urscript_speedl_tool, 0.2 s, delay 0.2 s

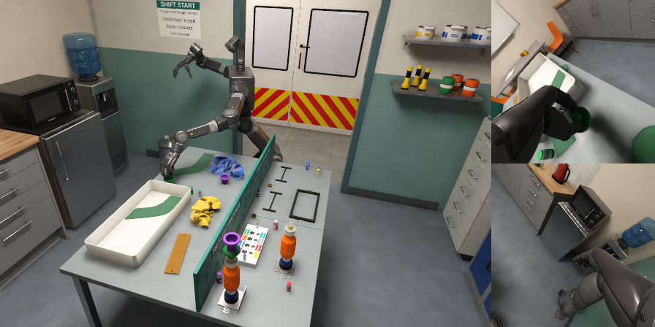R -446 618 2322, 0 100 0, -100 0 -7, 96, tips 15 -12 123, 21 106 124, 4 106 125, -13 107 122, -28 104 102. L -401 929 1456, 0 100 0, 57 0 82, 14, tips 15 -32 124, 24 -60 126, 7 -61 125, -10 -40 61, -21 -40 55. Base. Camera 1009, 1 50 86, 100 -3 0

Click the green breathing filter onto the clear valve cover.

speedl(in_tool([-0.001, -0.002, -0.001, 0.00, 0.00, 0.00]), a=5) # right
rq_move(0) # right
set_thumb([0.000, 0.000, 0.000]) # right
set_index([0.000, 0.000, 0.000]) # right
set_middle([0.000, 0.000, 0.000]) # right
set_ring([0.000, 0.000, 0.000]) # right
set_little([0.000, 0.000, 0.000]) # right
speedl(in_tool([0.000, 0.002, -0.231, 0.00, 0.00, 0.00]), a=5) # left
rq_move(253) # left
set_thumb([0.000, 0.000, 0.000]) # left
set_index([0.000, 0.000, 0.000]) # left
set_middle([0.000, 0.000, 0.000]) # left
set_ring([0.001, -0.004, -0.012]) # left
set_little([-0.002, -0.006, -0.010]) # left
set_base([0.000, 0.000, 0.00])
